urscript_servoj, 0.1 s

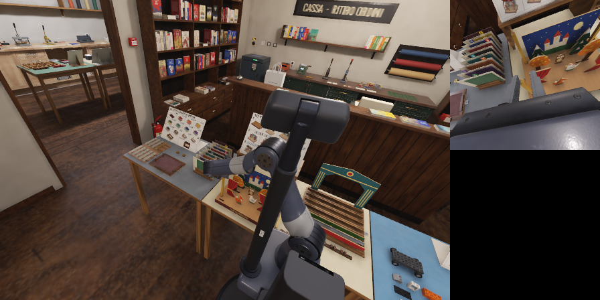R joints -83 42 83 -57 64 116, 287 476 239, 76 -1 -65, -3 -100 -2, 24. Torso joints 582. Base. Camera -453 137 972, 73 36 -58, 49 -87 9
servoj([-1.4491, 0.7333, 1.4450, -0.9945, 1.1169, 2.0274])
rq_move(200)
set_torso([0.582])
set_base([0.000, 0.000, 0.0000])

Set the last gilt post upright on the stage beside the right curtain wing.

servoj([-1.4075, 0.6384, 1.5374, -0.9430, 1.0623, 1.9772])
set_base([0.000, 0.000, 0.0001])
